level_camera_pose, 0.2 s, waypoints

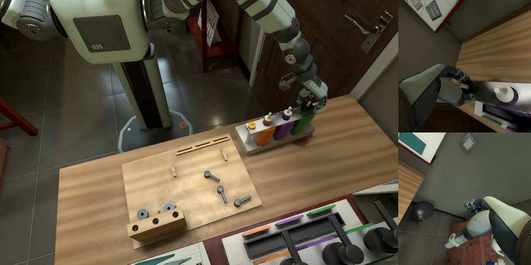R -629 297 292, 1 100 -1, -22 0 -98, 81, tips 13 -10 103, 18 89 104, 3 90 105, -11 90 102. L 336 589 471, 0 100 1, -91 0 42, 30, tips 11 -18 105, 20 -60 106, 5 -60 106, -8 -34 56. Base. Camera 1536, -3 84 54, 100 3 0
R343574323501600499478500402081t500500500i500500500m500500500r500500500 L584647368500600501409500542030t500500500i500500500m500500500r500500500 B500500500

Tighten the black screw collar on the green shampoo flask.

L584648368500600501405500530014t503488497i499505498m500505497r500500495
